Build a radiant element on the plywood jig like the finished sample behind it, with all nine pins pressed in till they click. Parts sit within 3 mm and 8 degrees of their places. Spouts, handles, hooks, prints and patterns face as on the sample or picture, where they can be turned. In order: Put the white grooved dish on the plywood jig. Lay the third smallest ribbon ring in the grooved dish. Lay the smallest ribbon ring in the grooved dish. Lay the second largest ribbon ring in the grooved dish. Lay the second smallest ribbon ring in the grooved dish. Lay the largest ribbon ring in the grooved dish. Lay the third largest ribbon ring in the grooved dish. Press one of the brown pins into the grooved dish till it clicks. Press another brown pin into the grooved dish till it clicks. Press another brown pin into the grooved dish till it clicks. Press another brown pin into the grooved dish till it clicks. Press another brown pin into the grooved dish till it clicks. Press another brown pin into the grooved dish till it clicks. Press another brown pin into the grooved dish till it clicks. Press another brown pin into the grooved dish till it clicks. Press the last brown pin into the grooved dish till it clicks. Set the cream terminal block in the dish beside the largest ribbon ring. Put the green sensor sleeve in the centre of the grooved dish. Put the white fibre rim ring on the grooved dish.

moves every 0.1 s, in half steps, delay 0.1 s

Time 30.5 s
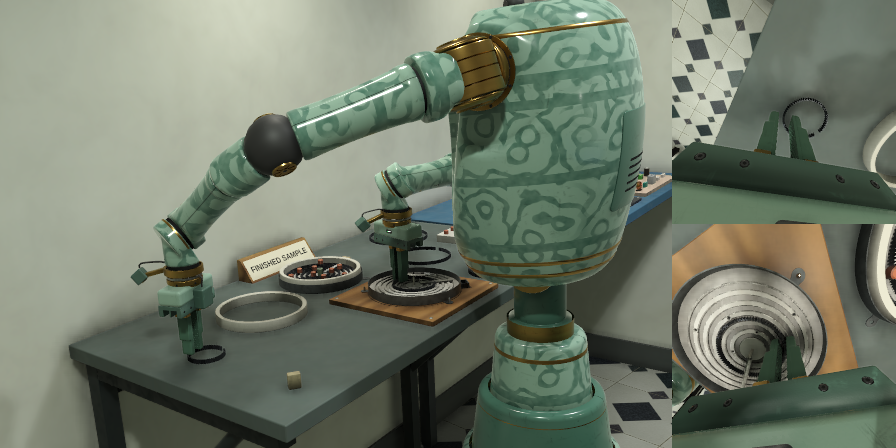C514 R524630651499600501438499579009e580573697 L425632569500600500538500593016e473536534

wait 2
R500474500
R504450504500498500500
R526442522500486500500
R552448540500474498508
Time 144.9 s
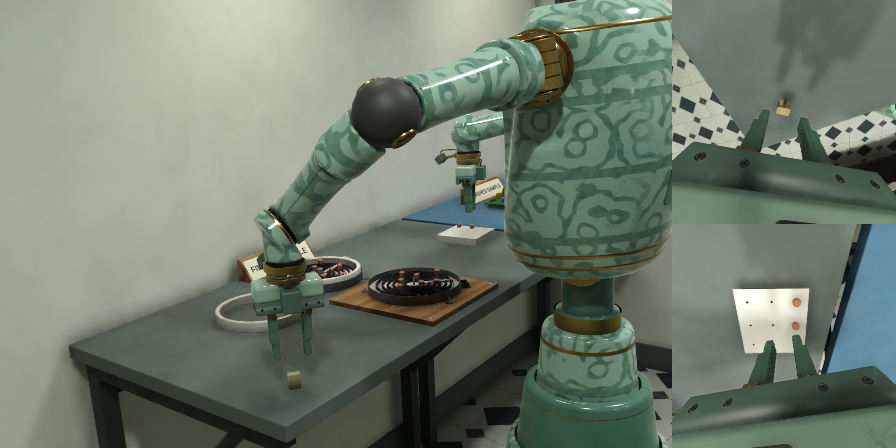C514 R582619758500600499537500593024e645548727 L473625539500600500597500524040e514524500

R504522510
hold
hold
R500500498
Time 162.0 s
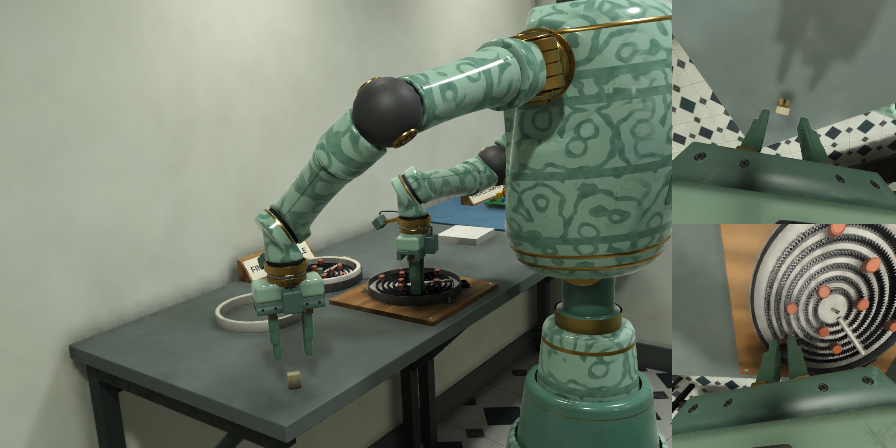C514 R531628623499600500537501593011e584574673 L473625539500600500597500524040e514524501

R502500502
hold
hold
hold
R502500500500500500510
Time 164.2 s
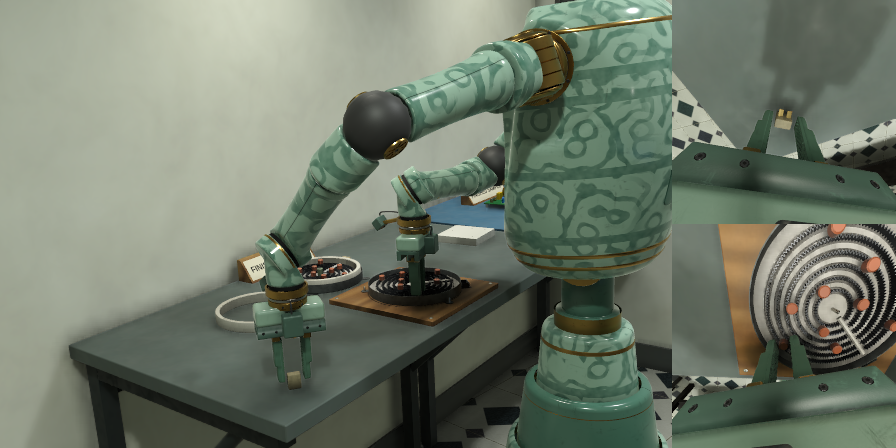C514 R531628623500600500538500593018e584574673 L473634539500600500598500522021e511528505

hold
hold
L500498500500500500492
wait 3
R500474502 L500474500e504486492
R504448508 L504446504500502500500e514472478
R518442536 L520426522500510500500e518466472
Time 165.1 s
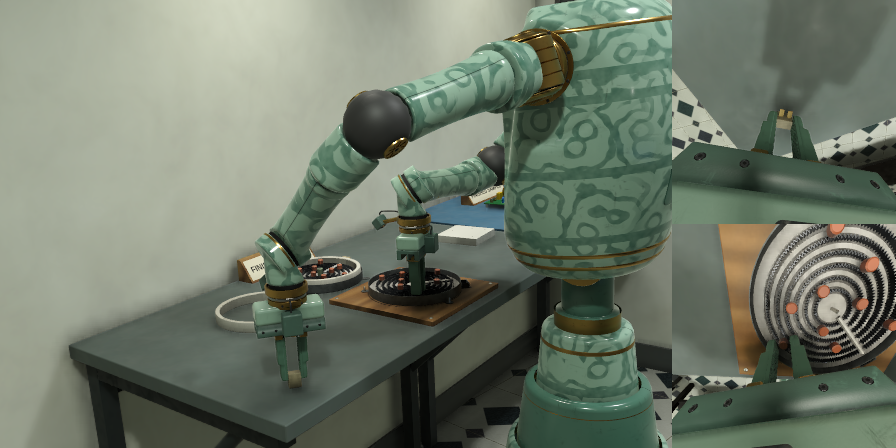C514 R531626623500600500538500593018e584574674 L472632539500600500598500522021e511527504

R536450568500502498512 L538424544500520500500e518472474
R546466590 L554444566500530500500e508490490
R552482600 L564470580500536500500e492500510
R554494602 L570490584500540500500e478502526
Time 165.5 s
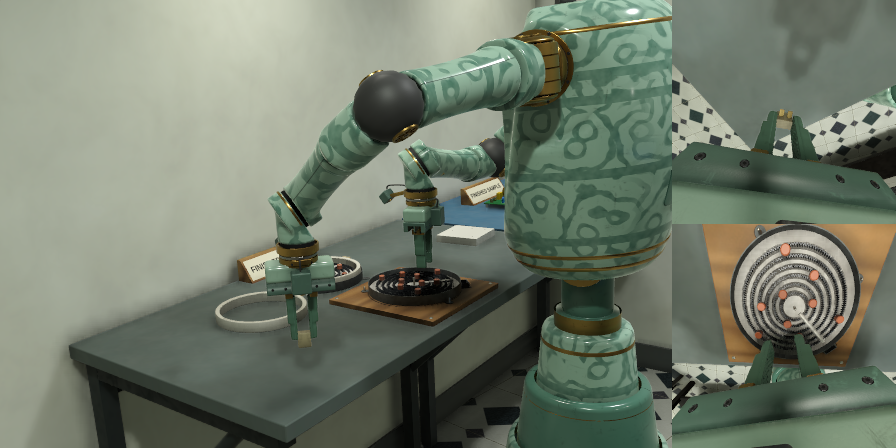C514 R538616635500600500538501592030e587571688 L479618547500600500600500508021e515522499

R554498602 L570498584500540498500
R556500602502502500500e580492572 L570500584500540498500
R558500600e588490564 L572500586500540500500
R562502596500502498500e592484560 L572498584500540500500
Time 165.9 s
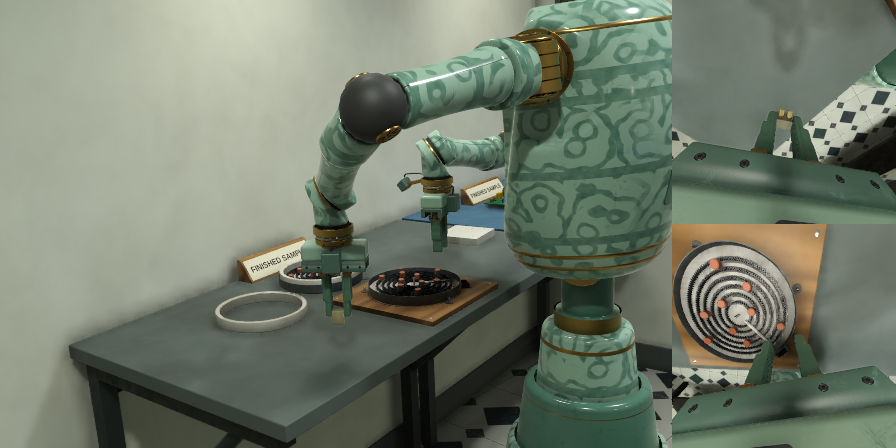C514 R549615657499600500539500592030e603570705 L494617565500600500598500479021e509523506

R566500594e594474556 L570498584500538500500
R572500590e600470550 L570500584500540498500
R576500586 L570500586502540498500
R580500582502502500500 L570500584502538500500
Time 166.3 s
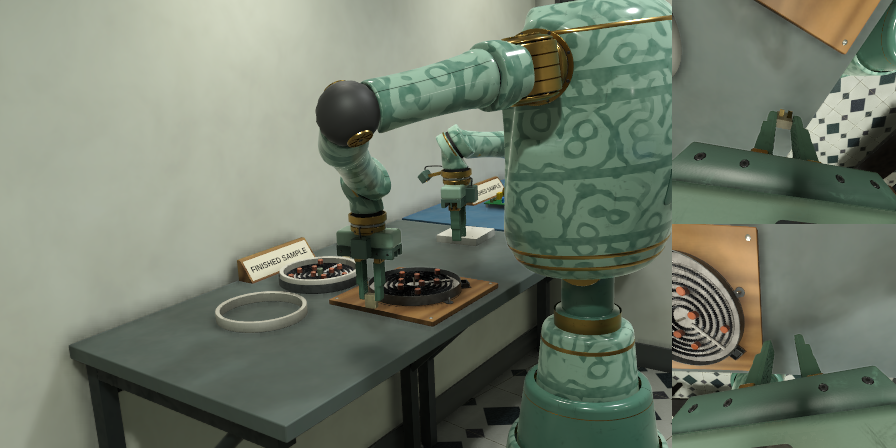C514 R563615677500600500539500592030e624565717 L509617583500600499587500451021e500525522

R582498580 L570498584500538500500
R584498578500502500500 L570498584500540500500
R584500576 L570500584500540500500
R586500574 L570500584502540500500
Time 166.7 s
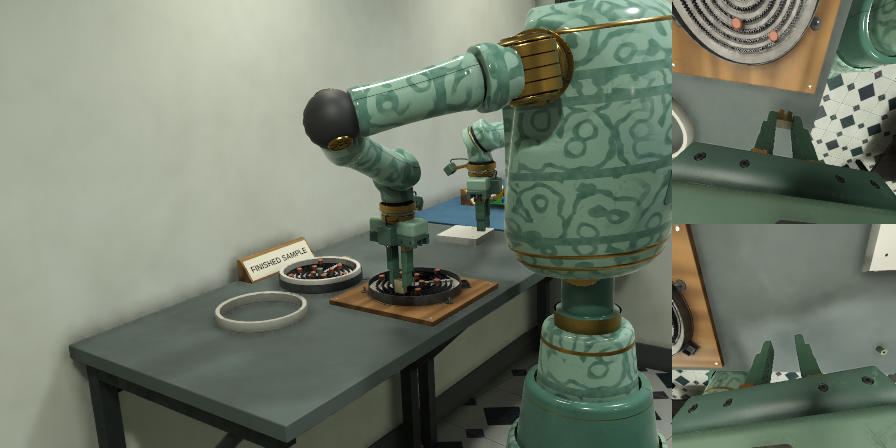C514 R581615694500600500540500591030e647553724 L524617601500600499569500428021e495529544

R588498572 L570498584502538498500
R590498568502502500500 L570498582500538498500
R592498566 L570498582500538500500
R594500564 L568500584502540500500
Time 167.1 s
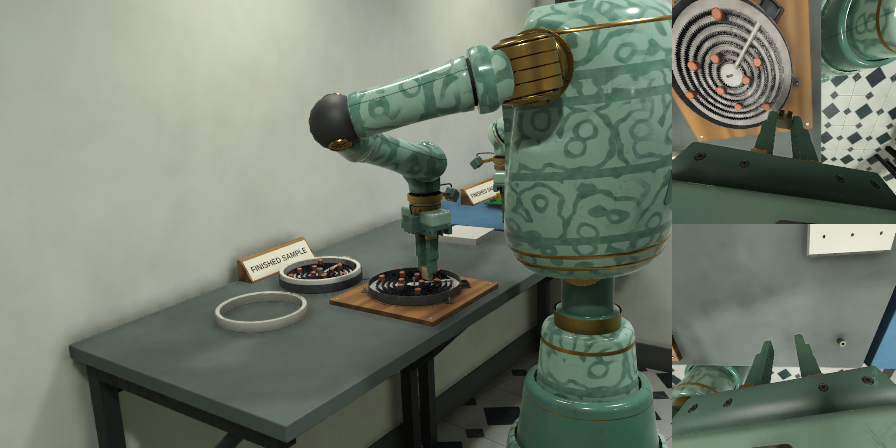C514 R600615709500600500541500591030e664531727 L540617619500600499545499411021e497533569

R592504562 L568502582502540500500
R582518554500502500500 L564510578502536500500
R566532542 L556518568502532500500
R542542526 L540530546500522500500
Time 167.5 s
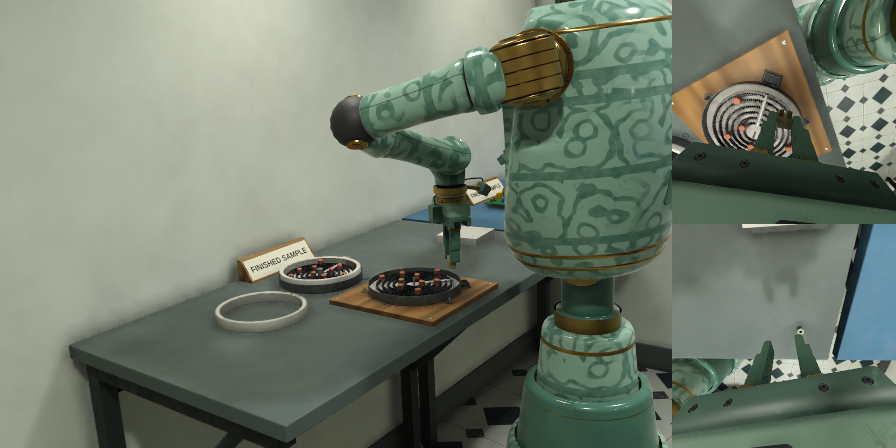C514 R619617722500600500542500591030e670511726 L554618637500600500518500402021e506536590

R520544512 L520536526500512500500
R506528502 L508526510
R500508498
L498500498502500500500
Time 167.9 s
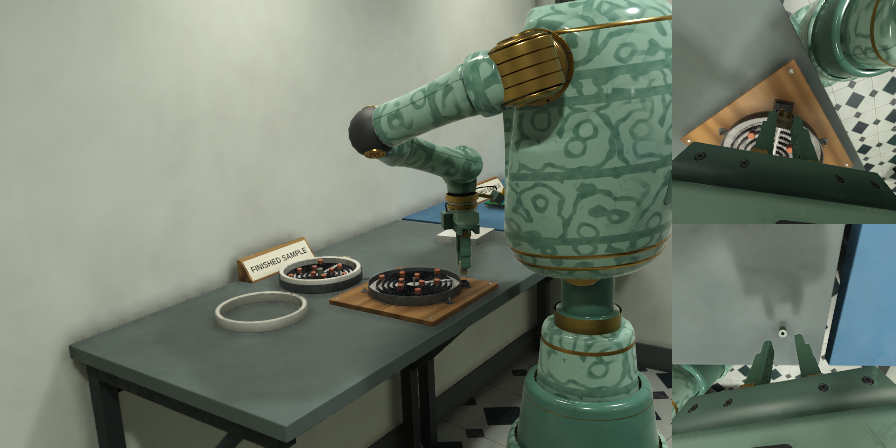C514 R625626726500600500542500591030e670514726 L560624644500600499507499400021e513542597

hold
hold
hold
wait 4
L498506500
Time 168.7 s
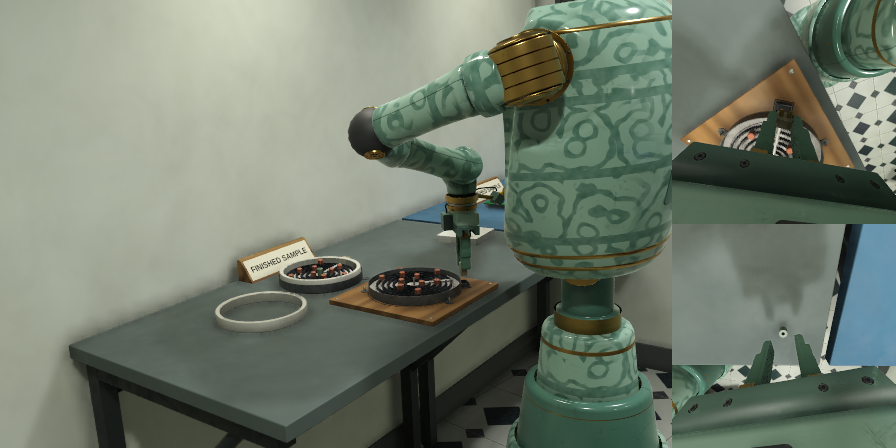C514 R625626726500600500542500591030e670514726 L560624644500600500507500400021e513542596

L498512502500498500500
L498516500
L500514500
L502510500
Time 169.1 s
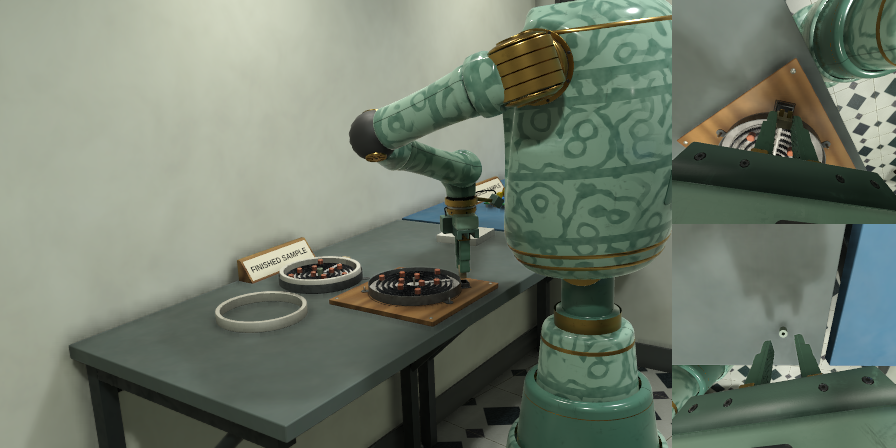C514 R625626726500600500542500591030e670514726 L559627644500600500508500400021e513543596

L502508500
L502506500
L504506502
L502508500
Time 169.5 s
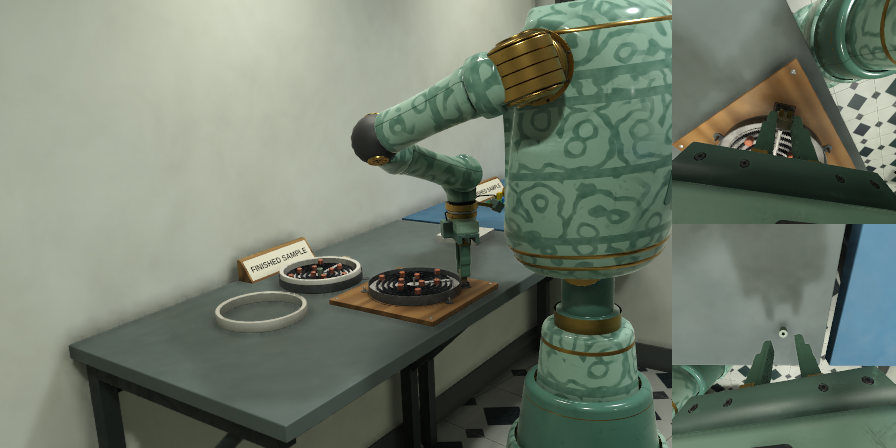C514 R625626726500600500542500591030e670514726 L560629644500600500507500400021e514545596

L500512498
L498510498
L498508500
L500504500
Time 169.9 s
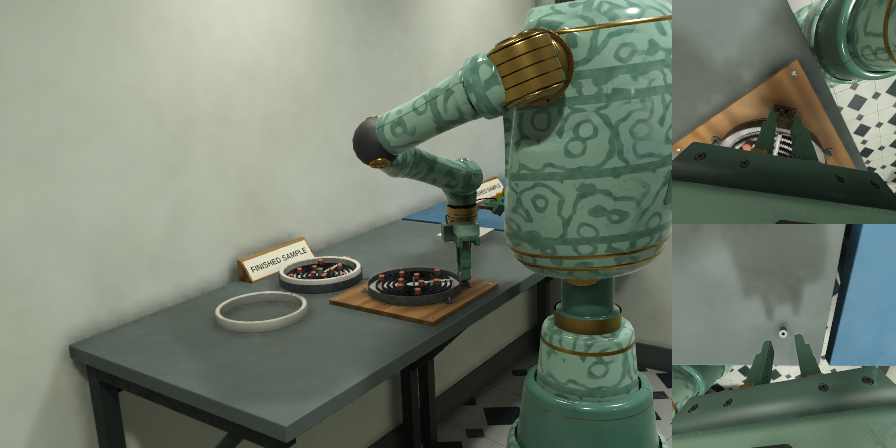C514 R625626726500600500542500591030e670514726 L560631644500600500507500400021e514546596

hold
hold
L500502500500500500510
L500502500500500500508
